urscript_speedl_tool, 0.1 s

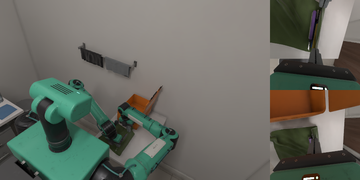R 55 987 770, 24 96 -13, 84 -27 -46, 2. L -16 988 637, 33 94 5, 84 -27 -47, 2. Base. Camera 1063, 6 61 79, 99 -10 0

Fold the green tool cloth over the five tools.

speedl(in_tool([0.003, -0.043, 0.015, -0.31, 0.02, 0.01]), a=5) # right
rq_move(248) # right
speedl(in_tool([-0.004, -0.039, 0.014, -0.28, -0.01, -0.06]), a=5) # left
rq_move(249) # left
set_base([0.000, 0.000, 0.00])
